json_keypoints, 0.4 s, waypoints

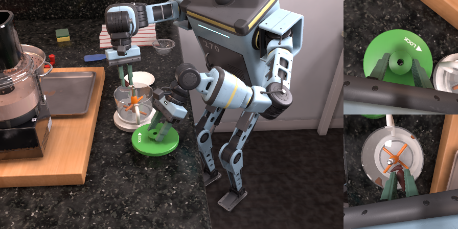R 632 15 146, 9 21 -97, 93 -37 0, 16. L 689 235 81, 54 -12 -83, -24 -97 -1, 47. Base. Camera 1238 913 801, -54 -59 -60, -74 67 0
{"right": {"points": [621.8, -11.1, 262.5, 615.7, 21.4, 145.8, 649.3, 7.9, 145.9]}, "left": {"points": [624.7, 250.0, 180.7, 681.2, 202.7, 80.2, 697.4, 267.7, 81.1]}, "base": [0.0, 0.0, 0.000]}

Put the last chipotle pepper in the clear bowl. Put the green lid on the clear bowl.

{"right": {"points": [626.7, 3.0, 206.6, 620.5, 25.3, 88.0, 648.1, 14.3, 88.2]}, "left": {"points": [624.3, 250.0, 180.9, 682.3, 207.7, 80.6, 696.1, 263.0, 81.5]}, "base": [0.0, 0.1, 0.000]}
